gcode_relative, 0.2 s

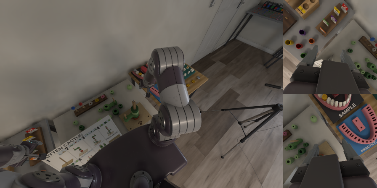R 410 -323 288, 40 -16 -90, -35 -94 1, 78. L 345 433 301, 32 28 -90, 65 -76 0, 78. Base. Head -31 57. Camera 1 -36 939, 47 -28 -84, -52 -86 0

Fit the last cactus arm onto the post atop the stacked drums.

T1 G91 G1 X0.0 Y-0.1 Z-0.1
T2 G91 G1 X-0.1 Y0.2 Z0.0
M100 (base) -12.8 10.2 -7.0
